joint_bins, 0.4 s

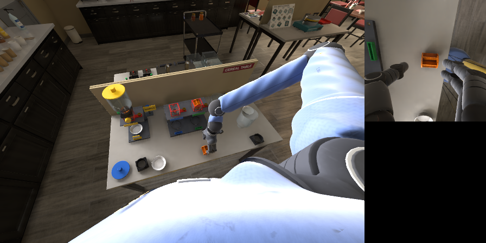R joints 84 53 -128 133 -58 -31 -18, 419 -287 107, 0 0 -100, -100 -1 0, 81, tips 0 -53 176, 15 51 178, -15 51 178. Torso joints 865. Base. Head -15 56. Camera 124 -26 929, 54 -14 -83, -26 -97 0

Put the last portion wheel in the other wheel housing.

112 131 138 124 127 120 122 137 128 128 128 128 128 128 128 128 128 128 128 128 128 128 128
